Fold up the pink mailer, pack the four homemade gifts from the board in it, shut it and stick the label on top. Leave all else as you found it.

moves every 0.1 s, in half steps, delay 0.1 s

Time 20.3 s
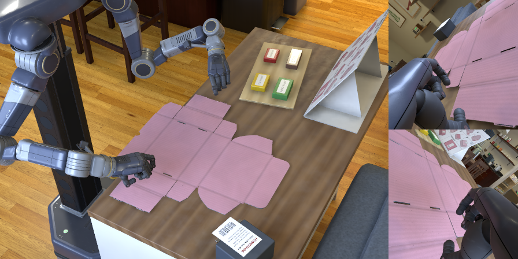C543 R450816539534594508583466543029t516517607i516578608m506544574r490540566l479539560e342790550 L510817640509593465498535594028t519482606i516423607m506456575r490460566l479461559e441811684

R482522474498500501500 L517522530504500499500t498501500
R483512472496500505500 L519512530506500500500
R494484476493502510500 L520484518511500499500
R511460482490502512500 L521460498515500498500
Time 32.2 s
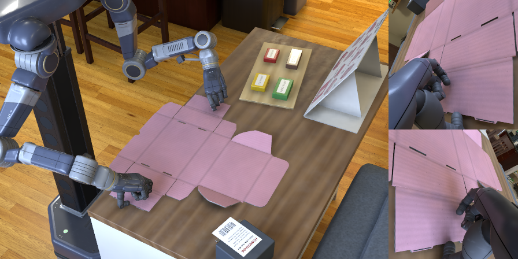C543 R446829529516598490587490548030t514516607i516578608m506544574r490540566l479539560e345788545 L507829639516598492495509599030t514485607i516423607m506456575r490459566l479461559e434813683

Rt503501500
hold
R503498505505500497500t504501500 L495502496493500502500t504498499
R501496504511498491500 L495498496486502504500t505498499
R500492506514498485500t504502499 L495496496479502507500
R500492508516498486500 L495494496477502508500t505498499
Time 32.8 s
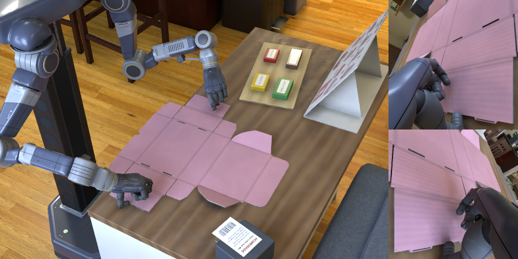C543 R446828528520598495586484548030t515515608i516578608m506544574r490540566l479539560e345790547 L507829638514598485496516599030t515485607i516423607m506456575r490459566l479461559e434813684

R502492509519498485500 L493494496477502508500
R502490509519498485500t503503498e503510513 L493492494478502506500t505497499
R503490511514500487500e502506509 L493494494484502506500
R504494514508500494500 L491496493491500504500t505496498
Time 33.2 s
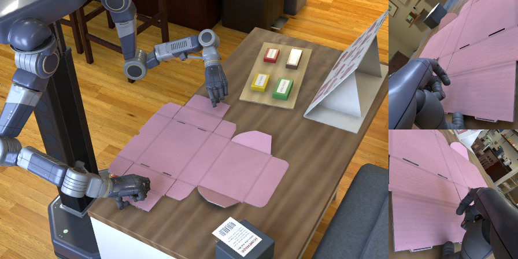C543 R446827528530595507583470547031t515515607i516578608m506544574r490540566l479539560e345792550 L507827638510595470495531595031t515485607i516423607m506456575r490459566l479461559e434812684

R504498514t504503498 L491498493
Rt505504498
Lt505496498
R504496514 L492498492498502501500
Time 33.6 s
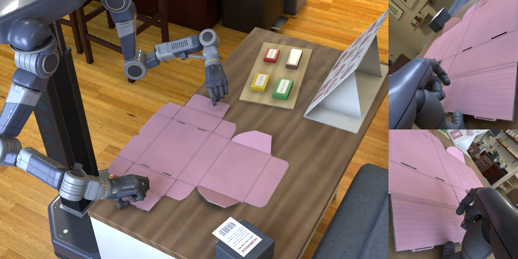C543 R446827528531595509583468546030t515516607i516578608m506544574r490540566l479539560e345792550 L507827638509594468495533594030t515484607i516423607m506456575r490459566l479461559e434812684

R504490514505498495500t506503498 L492492492495502505500
R506486514510498494500 L492488492492502506500
R506488514509498496500 L492488492493502504500
R504490516507498496500 L492492492493502504500
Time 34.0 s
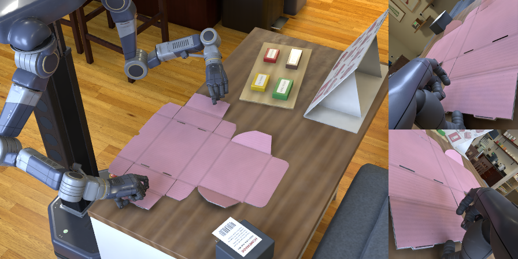C543 R446825528533594512582465546029t515517607i516578608m506544574r490540566l479539560e346792549 L507825638507593465495535593029t515483607i516423607m506456575r490459566l479461559e435812684

hold
hold
hold
R507486519t505501499 L489486489
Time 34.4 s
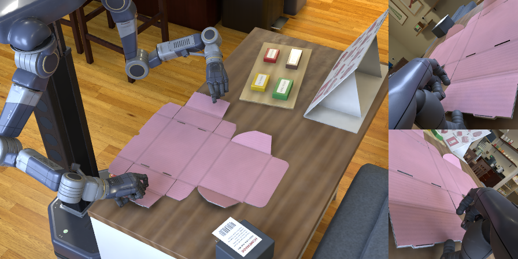C543 R446824529534593514581463545028t516518606i516578608m506544574r490540566l479539560e346792549 L507824638506593463496538593028t516483606i516423607m506456575r490459566l479461559e436812684

R510472524 L486472484t505498499
R513468528 L485468479t505499499
R514470531t506500499 L484470477
R516472533 L480474474
